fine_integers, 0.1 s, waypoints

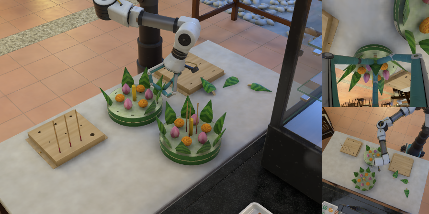R 572 -422 89, -26 -22 -94, 19 -97 18, 11, tips 0 -11 166, 9 6 167, -12 7 167. Base. Camera 1557 -1275 1056, -59 51 -62, 66 75 -1
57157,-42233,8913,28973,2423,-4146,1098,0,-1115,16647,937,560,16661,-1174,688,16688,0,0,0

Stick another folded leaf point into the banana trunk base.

57105,-42189,8530,28881,2332,-4210,0,0,-1040,16584,590,537,16534,-743,471,16455,12,7,2
